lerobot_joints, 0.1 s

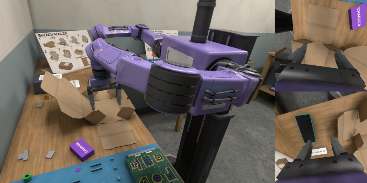R joints 170 82 16 121 -50 -107 65, 418 -379 118, 7 -3 -100, -4 100 -3, 62. L joints 102 21 85 100 -41 -106 24, 426 3 106, -9 0 -100, 100 4 -9, 94. Torso joints 656. Base. Camera 503 572 455, -31 -84 -45, -95 31 6
{"right_j1.pos": 170.0, "right_j2.pos": 81.9, "right_j3.pos": 16.1, "right_j4.pos": 121.4, "right_j5.pos": -49.8, "right_j6.pos": -107.1, "right_j7.pos": 65.3, "right_grip.pos": 66, "left_j1.pos": 101.7, "left_j2.pos": 21.4, "left_j3.pos": 84.5, "left_j4.pos": 100.1, "left_j5.pos": -40.8, "left_j6.pos": -106.4, "left_j7.pos": 23.6, "left_grip.pos": 100, "t1.pos": 656.3, "forward.pos": 0.0, "left.pos": 0.0, "turn_left.pos": 0.0}

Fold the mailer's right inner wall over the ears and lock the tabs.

{"right_j1.pos": 169.9, "right_j2.pos": 81.8, "right_j3.pos": 16.2, "right_j4.pos": 121.3, "right_j5.pos": -49.8, "right_j6.pos": -107.0, "right_j7.pos": 65.2, "right_grip.pos": 66, "left_j1.pos": 100.3, "left_j2.pos": 21.8, "left_j3.pos": 83.8, "left_j4.pos": 100.7, "left_j5.pos": -42.9, "left_j6.pos": -105.0, "left_j7.pos": 23.0, "left_grip.pos": 100, "t1.pos": 656.3, "forward.pos": 0.0, "left.pos": 0.0, "turn_left.pos": 0.0}
